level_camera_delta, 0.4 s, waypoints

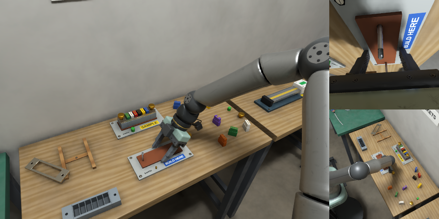R 4 608 498, -50 82 -27, 48 1 -88, 63. Camera 632, 2 64 77, 100 -3 0

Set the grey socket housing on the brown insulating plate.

R495475495499501500500
